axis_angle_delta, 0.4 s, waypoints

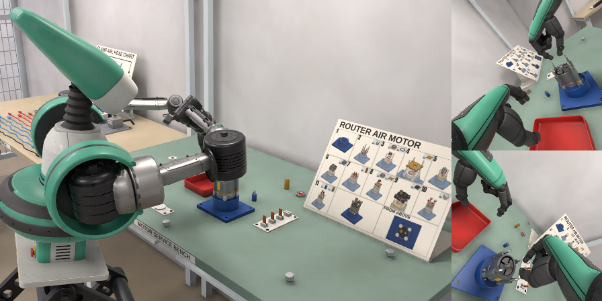R 494 151 159, 14 -19 -97, 97 23 9, 4, tips 15 33 124, 16 61 126, 7 43 74, -10 40 66, -22 39 59. L 531 327 123, 24 -24 -94, -64 69 -34, 68, tips 15 -5 125, 24 -88 126, 6 -88 126, -10 -40 66, -21 -39 59. Base. Camera -81 -1155 722, 37 86 -34, 92 -39 1

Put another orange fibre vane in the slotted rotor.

right position: 0.0 0.0 1.2; rotation: 0.10 0.99 -0.13 0.6; gripper: 0.4; thumb: 0.0 0.0 0.0; index: 0.0 0.0 0.0; middle: 0.0 0.0 0.0; ring: 0.0 0.1 -0.2; little: 0.1 0.0 0.0
left position: 0.0 0.0 0.0; rotation: 0.43 0.14 -0.89 0.5; gripper: 6.9; thumb: 0.0 0.0 0.0; index: 0.0 0.0 0.0; middle: 0.0 0.0 0.0; ring: 0.0 0.0 0.0; little: 0.0 0.0 0.0
base: 0.0 0.0 0.0
